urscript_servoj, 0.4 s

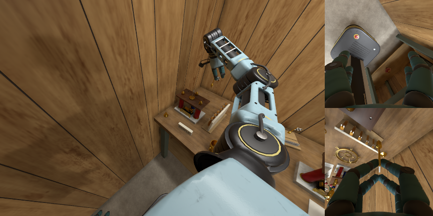R joints 88 81 -69 60 -127 115 -162, 327 -708 1087, -34 -30 -89, 64 -77 2, 0, tips 18 -5 131, 19 8 131, -19 5 130, -19 -6 130. L joints -42 12 0 132 -150 80 -40, 240 171 748, 11 -37 -92, 67 -65 34, 112, tips 19 66 131, 19 -66 131, -19 -66 131, -19 66 131. Torso joints 712. Base. Head -42 45. Camera 112 -56 1415, 53 -47 -71, -67 -74 0
servoj([1.5293, 1.4146, -1.2117, 1.0515, -2.2093, 2.0130, -2.8188]) # right
rq_move(255) # right
set_thumb([0.018, -0.005, 0.131]) # right
set_index([0.019, 0.008, 0.131]) # right
set_middle([-0.019, 0.005, 0.130]) # right
set_ring([-0.019, -0.006, 0.130]) # right
servoj([-0.7256, 0.2092, -0.0033, 2.3007, -2.6183, 1.4024, -0.6967]) # left
rq_move(0) # left
set_thumb([0.019, 0.066, 0.131]) # left
set_index([0.019, -0.066, 0.131]) # left
set_middle([-0.019, -0.066, 0.131]) # left
set_ring([-0.019, 0.066, 0.131]) # left
set_torso([0.712])
set_base([0.000, 0.000, 0.0000])
set_head([-0.7314, 0.7838])

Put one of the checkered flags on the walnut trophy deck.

servoj([1.5109, 1.3893, -1.1468, 1.0137, -2.1486, 1.9663, -2.3032]) # right
set_thumb([0.018, 0.005, 0.127]) # right
set_index([0.019, -0.010, 0.122]) # right
set_middle([-0.019, -0.009, 0.123]) # right
set_ring([-0.019, 0.008, 0.123]) # right
set_base([0.000, 0.000, 0.0001])
